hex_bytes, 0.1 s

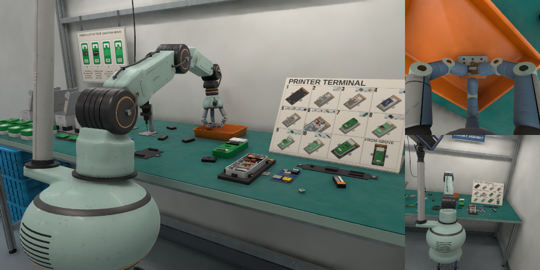R 43 337 1409, 4 99 -14, -91 10 41, 19, tips 0 -17 133, 15 9 133, -15 9 133. Base. Camera 1172, -1 25 97, 100 4 0

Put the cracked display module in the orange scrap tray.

8DA7557BD7E67DD8FEDD3800800800800800800800800800800800800
